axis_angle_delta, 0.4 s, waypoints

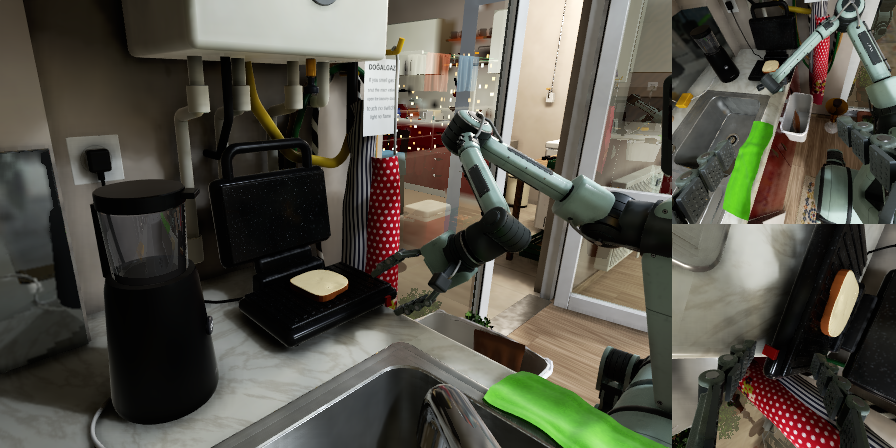R 519 -429 52, 17 -75 -64, 14 -63 76, 70. L 321 15 406, 31 -72 -62, -92 -38 -1, 116. Camera 1073 37 418, -63 -71 -31, -75 66 1

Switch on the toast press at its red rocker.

right position: 0.1 -0.8 0.0; gripper: 7.0
left position: 0.0 0.0 0.0
